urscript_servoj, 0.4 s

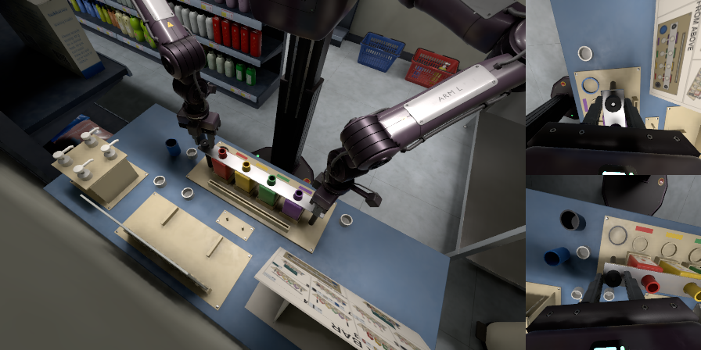R joints 98 20 -129 101 -53 1 -27, 430 -89 131, 0 0 -100, -28 96 0, 38. L joints 79 64 -104 101 -67 -9 27, 430 322 131, 0 0 -100, 99 -16 0, 38. Torso joints 892. Base. Camera 765 307 719, -48 -25 -84, -53 85 4
servoj([1.7037, 0.3414, -2.2457, 1.7557, -0.9247, 0.0121, -0.4756]) # right
rq_move(167) # right
servoj([1.3739, 1.1096, -1.8076, 1.7625, -1.1725, -0.1638, 0.4655]) # left
rq_move(167) # left
set_torso([0.892])
set_base([0.000, 0.000, 0.0000])

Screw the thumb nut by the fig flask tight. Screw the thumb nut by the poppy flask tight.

servoj([1.6874, 0.3333, -2.2436, 1.7382, -0.9283, 0.0093, -1.3155]) # right
servoj([1.3162, 1.1090, -1.7500, 1.7501, -1.1822, -0.1840, 1.2915]) # left
set_torso([0.897])
set_base([0.000, 0.000, -0.0004])
